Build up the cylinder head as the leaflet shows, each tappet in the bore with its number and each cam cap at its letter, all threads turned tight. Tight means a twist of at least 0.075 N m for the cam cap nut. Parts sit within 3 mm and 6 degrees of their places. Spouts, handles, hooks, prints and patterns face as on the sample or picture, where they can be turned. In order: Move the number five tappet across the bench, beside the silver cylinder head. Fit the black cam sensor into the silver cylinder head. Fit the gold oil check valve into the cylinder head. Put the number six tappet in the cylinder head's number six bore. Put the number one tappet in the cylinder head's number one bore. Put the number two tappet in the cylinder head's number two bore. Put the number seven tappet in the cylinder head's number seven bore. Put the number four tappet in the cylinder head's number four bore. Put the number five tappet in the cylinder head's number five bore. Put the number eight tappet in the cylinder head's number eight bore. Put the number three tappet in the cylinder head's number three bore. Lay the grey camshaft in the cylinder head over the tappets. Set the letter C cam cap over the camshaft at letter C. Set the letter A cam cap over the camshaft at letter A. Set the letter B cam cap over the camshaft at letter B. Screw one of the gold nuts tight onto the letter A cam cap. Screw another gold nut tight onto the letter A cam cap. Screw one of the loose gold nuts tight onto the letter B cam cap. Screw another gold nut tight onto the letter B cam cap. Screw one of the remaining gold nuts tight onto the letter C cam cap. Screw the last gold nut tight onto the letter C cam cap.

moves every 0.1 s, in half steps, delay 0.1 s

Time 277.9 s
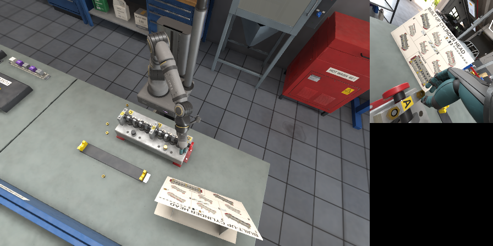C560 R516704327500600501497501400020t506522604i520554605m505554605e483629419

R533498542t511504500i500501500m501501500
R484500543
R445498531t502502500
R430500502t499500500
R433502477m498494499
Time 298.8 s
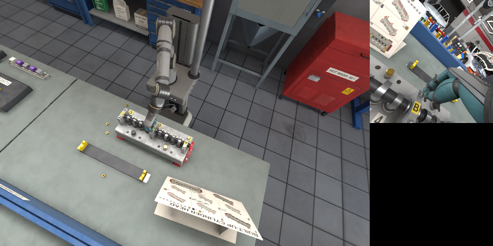C560 R474700350500600500443500418000t513534604i520541605m506541605e488628448

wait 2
Rt500503499i500499500m500500499
Rt500496500i501506501m500507500
Rt500489500i501512500m501514500
Rt500487500i500514500m500515500
hold
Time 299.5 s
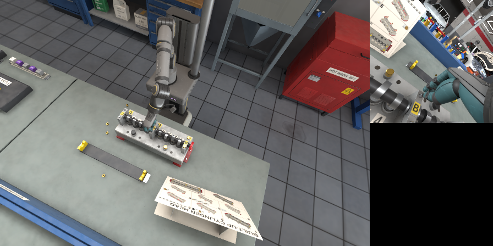C560 R474700350500600500443500418003t513531604i521546607m506547605e488628448

Ri499508499m499505500
hold
hold
R500498500
R500494500
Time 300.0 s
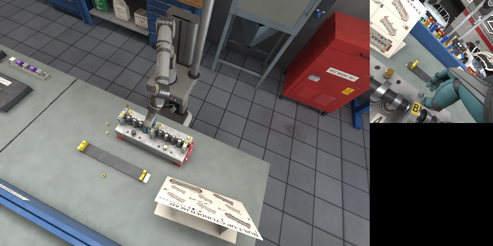C560 R474700350500600500443500418024t513521604i520558605m505558605e488628448

R498492499
R497494501
hold
hold
hold
R487484498
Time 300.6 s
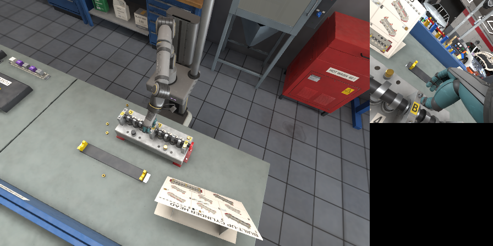C560 R474699350500600500443500418024t513521604i520558605m505558605e488628448

R471474495
R439484488500502500500
R407508482
R386534478500504500500
R378546477
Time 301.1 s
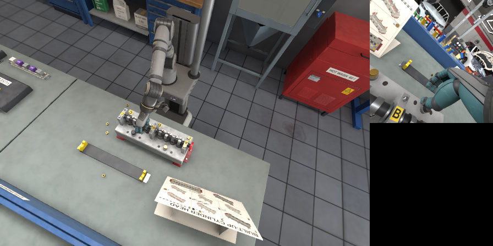C560 R460698348500600501442501419024t513521604i520558605m505558605e485629445

R380554478498504499500
R382558478
R383562479500504500500
R383564479499504502500
R384564478499504502500
